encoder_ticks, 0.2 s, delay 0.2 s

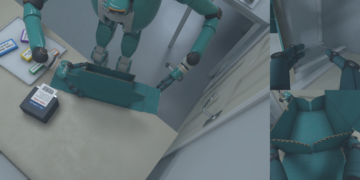R joints 57 37 -44 77 111 -61 20, 505 1 881, -7 86 -50, 100 9 1, 126, tips 0 -92 134, 12 77 144, -12 77 145. L joints -25 50 10 119 78 -35 -37, 338 375 795, 69 -39 -62, -54 30 -79, 53, tips 0 36 146, 12 -34 147, -12 -34 147. Torso joints 473. Base. Camera 992 248 1963, -45 0 -89, -34 93 17
2697,2471,1546,2924,3313,1352,2273,126,0,-92,134,12,77,144,-12,77,145,1766,2622,2162,3404,2938,1652,1630,53,0,36,146,12,-34,147,-12,-34,147,473,0,0,2048

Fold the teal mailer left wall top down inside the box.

2697,2467,1543,2918,3312,1350,2266,126,0,-75,144,12,58,150,-12,63,150,1828,2648,2153,3417,2897,1613,1711,53,0,36,145,12,-34,147,-12,-34,147,472,0,0,2048
